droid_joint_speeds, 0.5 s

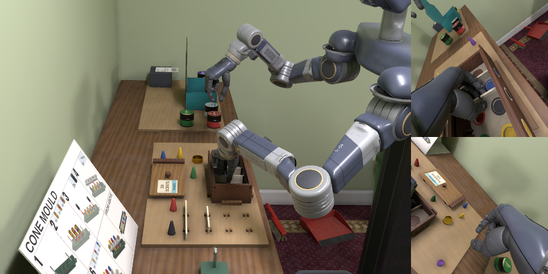R joints 61 72 -57 109 67 -92 20, 481 -250 218, 0 0 -100, 96 27 0, 6, tips 15 32 125, 16 61 125, 6 43 75, -10 40 66, -21 39 60. L joints 30 65 -87 87 88 -59 -38, 450 -16 39, 0 -4 -100, -4 100 -4, 9, tips 14 -35 124, 24 -59 125, 6 -59 125, -10 -42 57, -22 -41 51. Torso joints 510. Base. Camera 602 1225 755, -5 -91 -42, -100 4 4

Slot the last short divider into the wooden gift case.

[0.00, 0.00, 0.00, 0.00, 0.00, 0.00, 0.00, 0.94, 0.000, 0.000, 0.000, 0.000, 0.000, 0.000, 0.000, 0.000, 0.000, 0.000, 0.000, 0.000, 0.000, 0.000, 0.000, 0.00, 0.03, 0.02, 0.03, 0.00, -0.02, 0.05, 0.85, 0.002, 0.002, 0.000, 0.000, 0.000, 0.000, 0.000, 0.000, 0.000, 0.000, 0.003, 0.011, -0.001, 0.002, 0.011, 0.000, 0.000, 0.000, 0.000]
